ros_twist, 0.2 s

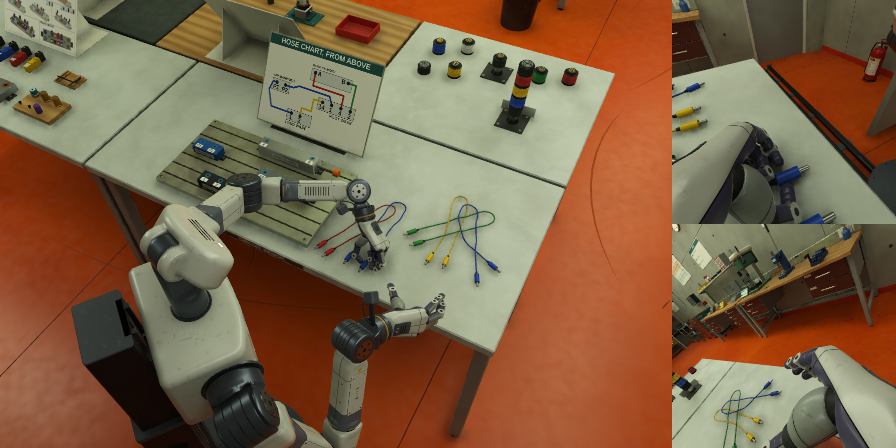R 520 -82 235, 58 72 -38, 76 -65 -6, 96, tips 15 -12 123, 21 106 124, 4 106 125, -13 107 122, -28 104 102. L 522 180 -3, -45 -23 -86, -46 89 0, 12, tips 18 -28 106, 17 -66 108, 6 -43 74, -10 -40 66, -21 -39 60. Base. Camera 91 -665 1400, 24 57 -78, 90 -42 -4

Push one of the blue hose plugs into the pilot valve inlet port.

right_twist: {linear: {x: 0.000, y: 0.000, z: 0.000}, angular: {x: 0.00, y: 0.00, z: 0.00}}
right_gripper: {position: 0.096}
right_thumb: {thumb_x: 0.000, thumb_y: 0.000, thumb_z: 0.000}
right_index: {index_x: 0.000, index_y: 0.000, index_z: 0.000}
right_middle: {middle_x: 0.000, middle_y: 0.000, middle_z: 0.000}
right_ring: {ring_x: 0.000, ring_y: 0.000, ring_z: 0.000}
right_little: {little_x: 0.000, little_y: 0.000, little_z: 0.000}
left_twist: {linear: {x: 0.000, y: 0.000, z: 0.000}, angular: {x: 0.00, y: 0.00, z: 0.00}}
left_gripper: {position: 0.005}
left_thumb: {thumb_x: 0.001, thumb_y: -0.026, thumb_z: -0.001}
left_index: {index_x: 0.003, index_y: 0.026, index_z: -0.002}
left_middle: {middle_x: 0.000, middle_y: 0.000, middle_z: 0.000}
left_ring: {ring_x: 0.000, ring_y: 0.000, ring_z: 0.000}
left_little: {little_x: 0.000, little_y: 0.000, little_z: 0.000}
cmd_vel: {linear: {x: 0.000, y: 0.000}, angular: {z: 0.00}}
